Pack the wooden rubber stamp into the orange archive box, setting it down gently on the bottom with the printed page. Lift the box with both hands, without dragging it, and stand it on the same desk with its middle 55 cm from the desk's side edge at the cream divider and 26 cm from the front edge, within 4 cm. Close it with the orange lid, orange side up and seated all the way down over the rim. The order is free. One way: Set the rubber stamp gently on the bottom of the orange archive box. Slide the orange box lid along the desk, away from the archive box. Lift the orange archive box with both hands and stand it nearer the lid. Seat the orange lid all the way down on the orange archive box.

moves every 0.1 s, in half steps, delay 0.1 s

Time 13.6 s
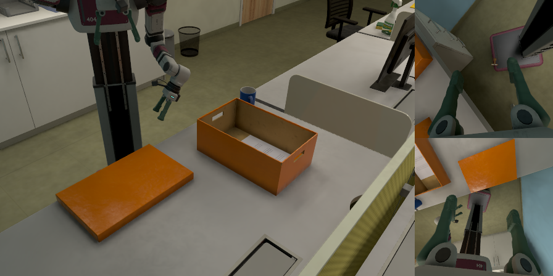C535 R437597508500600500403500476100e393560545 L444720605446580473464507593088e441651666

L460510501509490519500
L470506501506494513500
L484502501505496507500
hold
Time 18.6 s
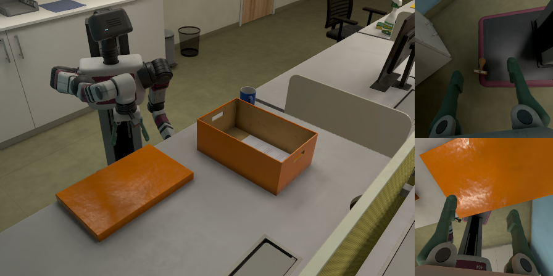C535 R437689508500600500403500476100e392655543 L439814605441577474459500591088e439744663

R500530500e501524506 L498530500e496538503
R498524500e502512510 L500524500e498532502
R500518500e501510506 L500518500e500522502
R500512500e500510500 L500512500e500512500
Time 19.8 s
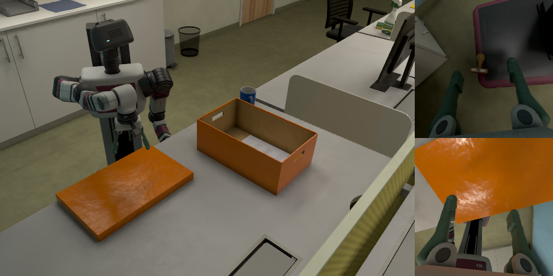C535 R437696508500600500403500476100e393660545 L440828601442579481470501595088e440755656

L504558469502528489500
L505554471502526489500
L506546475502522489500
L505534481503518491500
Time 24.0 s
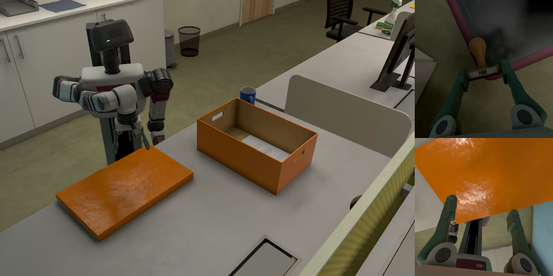C535 R437697508500600500403500476100e393660545 L445835601455589497496501600061e438757650

L540432566503498485500
L542432565501500486500
L542432565501500486500
L540434566502498487500
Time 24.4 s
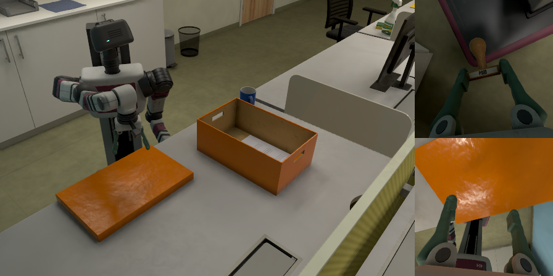C535 R437697508500600500403500476100e393660545 L454819615466594497495501600061e436751664

L537438560502498489500
L532446551501500492500
L523460538501500494500
L517472527
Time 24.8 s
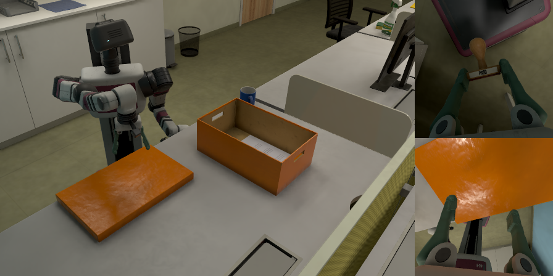C535 R437696508500600500403500476100e393660544 L462807627473596498494500600061e440743677

L509486515
hold
hold
hold
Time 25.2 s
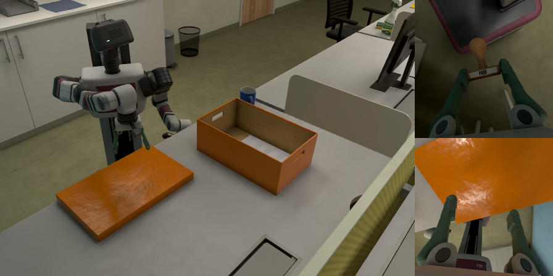C535 R437697508500600500403500476100e393660544 L464804630474597498493500600061e442741680

R500494500 L500494500
R500486500e500486500 L500486500e498486500
R500476500e499482496 L500476500e498474500
R500470500e500470498 L500468500e498466500
R500462500e501456504 L500460500e498462500
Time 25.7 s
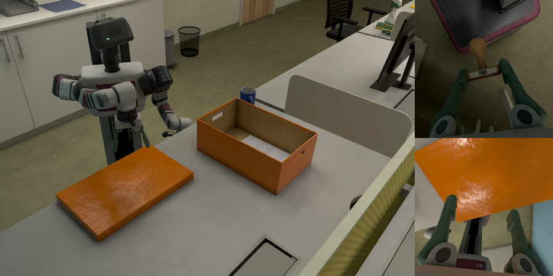C535 R437693508500600500403500476100e393655545 L464800630474597498493500600061e442736680

R500452500e501444508 L500452500e500456502
R500444500e500436510 L500446500e501454504
R500448500e501444506 L500448502e501454504
R500456500e500456500 L500456502e500456502
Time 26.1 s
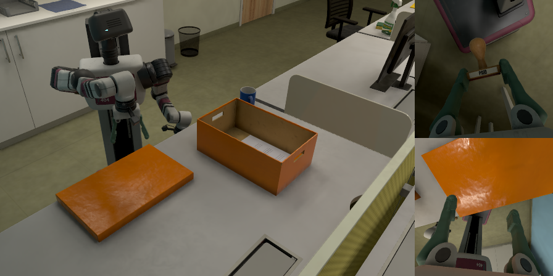C535 R437681508500600500403500476100e393642546 L464789630474597498494500600061e442726681

R502456498e500458500 L500456500e500456500
R502456498e500456500 L500456498e498458500
R500456500e500458500 L500456500e498458500
R500456500e500458500 L500456500e498456500
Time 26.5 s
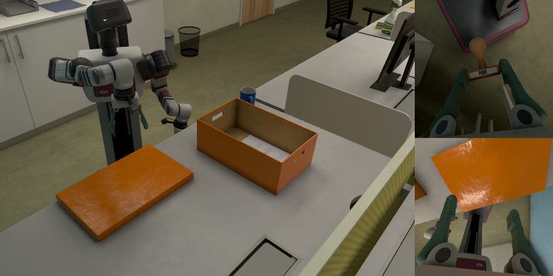C535 R437670508500600500403500476100e393632546 L464778630474597498493500600061e442716680

R500454500e500454502 L500454500e500456502
R500454500e500454502 L500454500e500456502
R500454500e500456500 L500454500e498456500
R500456498e500458500 L500456500e498456500
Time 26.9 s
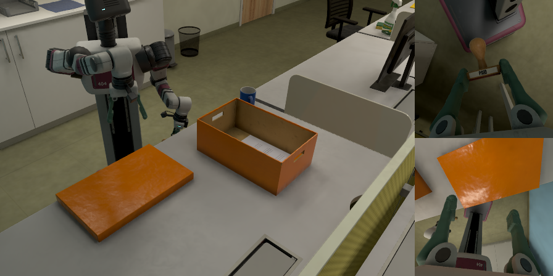C535 R437662508500600500403500476100e393622546 L464769630474597498493500600061e442706680

R500458498e500458498 L500458500e498456500
R500456500e500456500 L500456500e498456500
R500454500e500454502 L500454500e498456500
R500454500e500456500 L500456500e498456500
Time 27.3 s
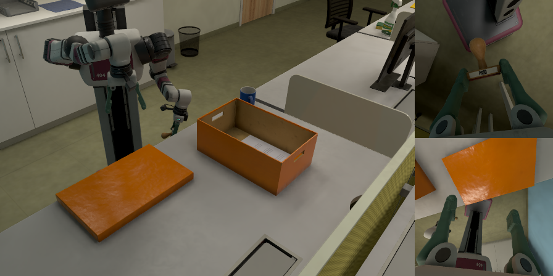C535 R437652508500600500403500476100e393612546 L464759630474597498493500600061e442696680

R500456500e500458500 L500456500e500456502
R500456500e500456500 L500454500e500456502
R502456500e500456500 L500454500e498456502
R502460500e500462498 L500460502e498456500
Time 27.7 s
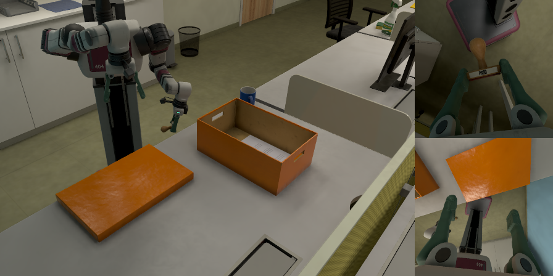C535 R437642508500600500403500476100e393603546 L464749630474597498493500600061e442686680

R500468500e498480490 L500468500e495458497
R500476498e498488490 L500478500e497472496
R500488498e500490498 L500486498
hold
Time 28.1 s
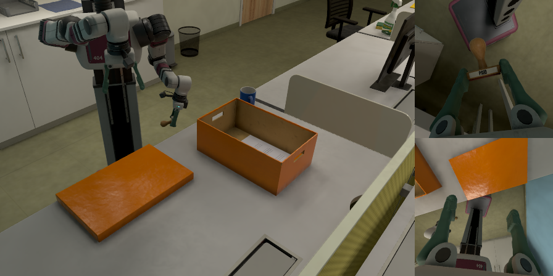C535 R437636508500600500403500476100e393599544 L464743630474597498493500600061e442680680

hold
hold
hold
hold
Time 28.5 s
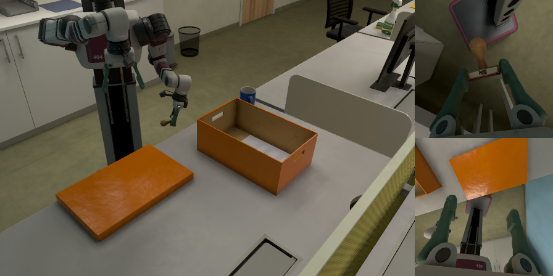C535 R437635508500600500403500476100e393599545 L464743630474596498493500600061e442680680

L503492493498512502500
L508488488497522505500
R500498500 L509484484497528507500
L509484484497530507500
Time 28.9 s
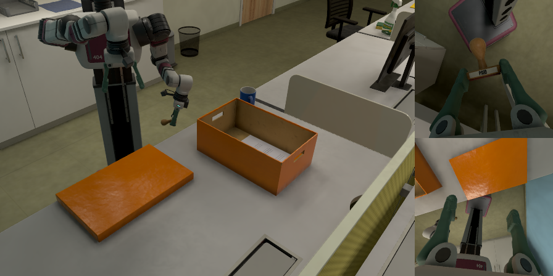C535 R437635508500600500403500476100e393599545 L465740627471596501511502599061e448681679

L511482484497532507500
L511480484496534509500
L511480484496536509500
L514480485497536509500
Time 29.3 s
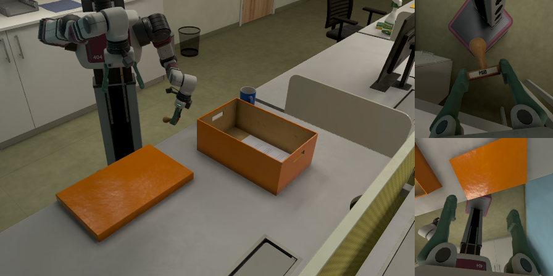C535 R437635508500600500403500476100e393598545 L468736624466594507536506593061e460683677

L514480485497536509500
L514480485496536509500
L514480487496536509500
L514478487496534509500
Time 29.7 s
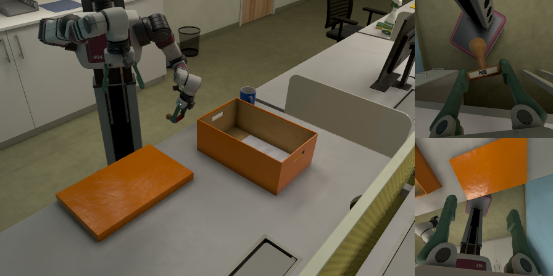C535 R437635508500600500403500476100e393598545 L471732621463592515560512579061e473682673

L516476487496534509500
L516476487496536509500
L516476487494536509500
L516476485494534509500
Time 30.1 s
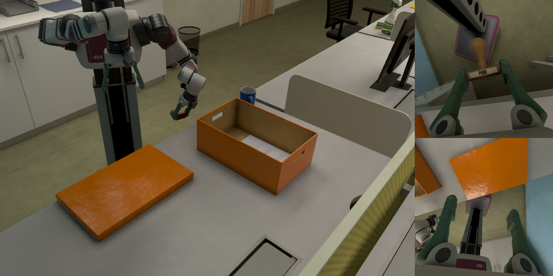C535 R437635508500600500403500476100e393598545 L474727618462590520576518562061e486679668

L516476485494534509500
L518476485491534508500
L517474483491534508500
L517472483491536508500
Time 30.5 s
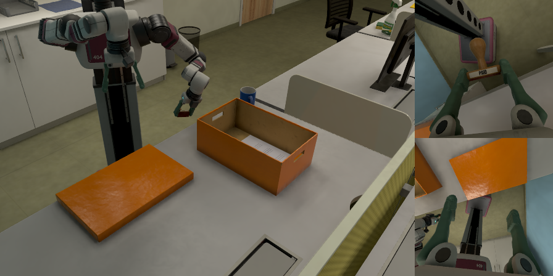C535 R437635508500600500403500476100e393598545 L478722615462589525588526539061e496675663

L517472483491536508500
L517474483491534506500
L517474483491534506500
L517472483491534506500
